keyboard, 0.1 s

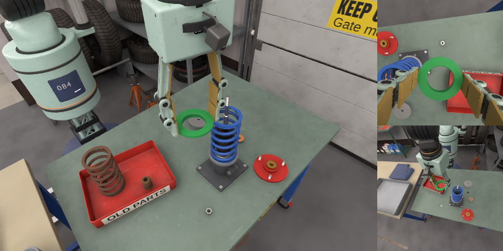R -10 333 354, 0 100 -1, -90 -1 -43, 86. Camera 665, -4 71 70, 100 6 0

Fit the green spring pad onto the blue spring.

> d14 r10 w15 x6
